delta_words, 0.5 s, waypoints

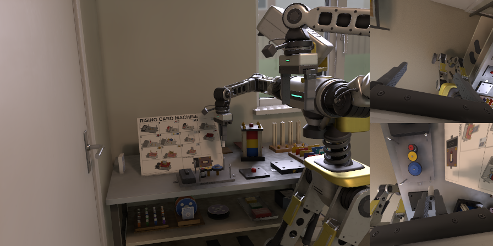R 164 359 1437, 0 100 0, -29 0 96, 15. L 280 114 789, 0 100 0, -14 0 99, 110. Base. Camera 1293, -1 19 98, 100 6 0

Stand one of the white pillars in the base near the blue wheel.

R down 42 near 4 tipaway 0 close 15 L right 1 B501500500
